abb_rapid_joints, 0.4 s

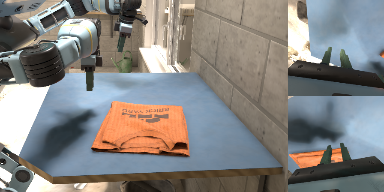R joints 136 22 -83 103 -78 99 -101, 469 -56 909, -1 0 -100, -5 100 0, 28. L joints 157 31 -111 76 -62 109 51, 552 252 986, -21 16 -96, 16 -97 -20, 28. Torso joints 270. Base. Camera 670 -1190 1302, 0 94 -35, 100 2 3
T_ROB_R: MoveAbsJ [135.6,22.4,-82.9,102.8,-77.7,98.6,-100.9], vmax, fine, tool0;
T_ROB_R: g_MoveTo 28.1;
T_ROB_L: MoveAbsJ [157.3,30.7,-111.3,76.0,-62.1,108.7,51.4], vmax, fine, tool0;
T_ROB_L: g_MoveTo 27.6;
Set_torso [270.4];
Set_base [0.0,0.0,0.0];

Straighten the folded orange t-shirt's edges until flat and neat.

T_ROB_R: MoveAbsJ [133.0,15.5,-86.5,87.1,-82.8,95.5,-106.5], vmax, fine, tool0;
T_ROB_L: MoveAbsJ [157.4,30.7,-111.2,75.9,-62.0,108.8,51.4], vmax, fine, tool0;
